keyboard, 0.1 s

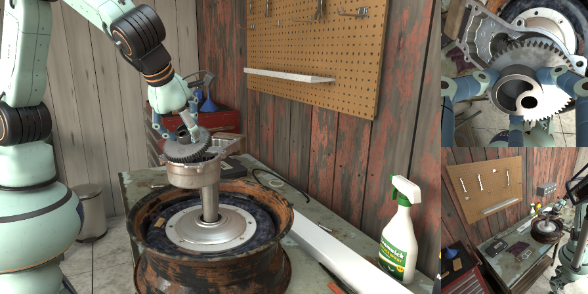R -81 189 741, 26 85 45, -44 52 -73, 48, tips 0 -27 146, 27 19 146, -29 20 146. Base. Camera 610, -1 30 95, 100 3 0

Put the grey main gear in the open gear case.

> d1 f2 w2 k2 j1 x15
